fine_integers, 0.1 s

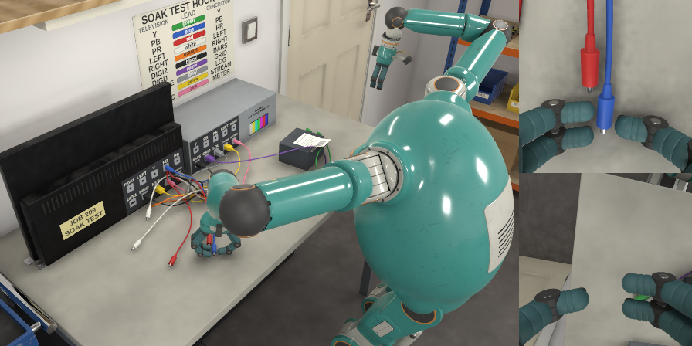R 342 -405 1051, 11 2 -99, -25 97 -1, 26, tips 0 -22 130, 12 21 131, -12 21 130. L 362 399 850, 12 7 -99, -70 -70 -13, 16, tips 0 16 128, 12 -17 130, -12 -17 130. Base. Camera -332 1072 1785, 51 -64 -57, -78 -63 1
34214,-40482,105078,-3808,30106,109,2614,0,-2219,12955,1151,2112,13065,-1151,2099,13039,36216,39868,85033,-28012,11554,-1225,1574,0,1611,12837,1152,-1660,12995,-1151,-1686,12980,0,0,0

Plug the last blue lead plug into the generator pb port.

34212,-40488,105071,-3807,30107,109,2640,0,-2190,12962,1151,2076,13049,-1152,2099,13030,35472,39027,85031,-28699,9833,-1059,1010,0,1211,12737,1152,-1260,12895,-1152,-1286,12880,-1,0,0
